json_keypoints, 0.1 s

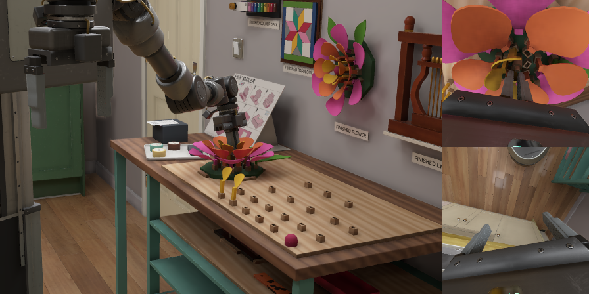R 505 -278 1260, 0 0 -100, 0 100 0, 110. L 36 822 928, 28 -5 -96, 17 99 0, 9. Base. Camera 1203 -893 1432, -57 79 -23, 81 59 2
{"right": {"points": [504.7, -278.4, 1380.5, 504.7, -343.3, 1260.4, 504.7, -213.3, 1260.5]}, "left": {"points": [2.5, 827.8, 1043.7, 38.0, 836.7, 928.5, 33.1, 807.9, 928.4]}, "base": [0.0, 0.0, 0.000]}

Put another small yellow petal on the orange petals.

{"right": {"points": [504.8, -278.3, 1380.5, 504.8, -343.2, 1260.5, 504.8, -213.2, 1260.5]}, "left": {"points": [2.8, 828.0, 1042.5, 38.8, 840.8, 927.3, 32.5, 804.1, 927.3]}}
